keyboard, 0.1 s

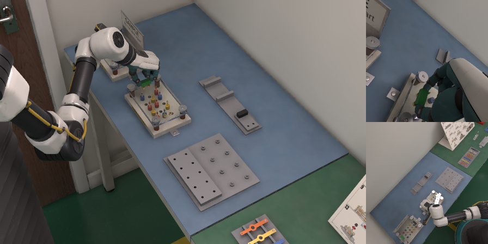R -119 1073 1155, 0 100 0, 87 0 50, 14, tips 16 27 124, 16 68 125, 7 45 63, -10 43 56, -22 42 51. Base. Camera 1145, 0 74 68, 100 1 0

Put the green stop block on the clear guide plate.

> f2 x14
